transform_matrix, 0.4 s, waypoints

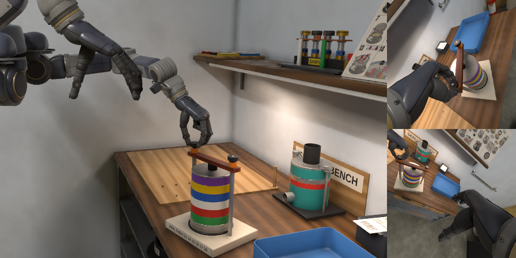R 340 -431 474, 0 0 -100, 100 0 0, 96, tips 15 -12 123, 21 106 124, 4 106 125, -13 107 122, -28 104 102. L 580 -81 270, -1 1 -100, -85 53 1, 20, tips 17 -31 124, 24 -65 125, 5 -65 125, -9 -40 58, -21 -40 52. Base. Camera 379 -1206 589, 17 96 -24, 99 -17 2
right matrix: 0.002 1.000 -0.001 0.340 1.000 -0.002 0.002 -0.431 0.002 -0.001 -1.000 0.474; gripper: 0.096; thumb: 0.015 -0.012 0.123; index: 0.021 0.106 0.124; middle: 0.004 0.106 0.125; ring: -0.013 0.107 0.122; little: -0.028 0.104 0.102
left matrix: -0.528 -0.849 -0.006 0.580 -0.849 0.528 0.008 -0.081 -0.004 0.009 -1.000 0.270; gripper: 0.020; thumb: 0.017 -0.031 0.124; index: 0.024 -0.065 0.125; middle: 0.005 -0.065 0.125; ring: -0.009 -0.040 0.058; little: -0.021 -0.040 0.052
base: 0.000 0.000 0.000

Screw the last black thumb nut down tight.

right matrix: 0.002 1.000 -0.001 0.340 1.000 -0.002 0.001 -0.431 0.001 -0.001 -1.000 0.474
left matrix: -0.934 -0.358 -0.001 0.582 -0.358 0.934 0.006 -0.081 -0.001 0.005 -1.000 0.270; gripper: 0.005; thumb: 0.018 -0.061 0.111; index: 0.022 -0.049 0.120; middle: 0.005 -0.050 0.118; ring: -0.010 -0.042 0.056; little: -0.021 -0.041 0.052
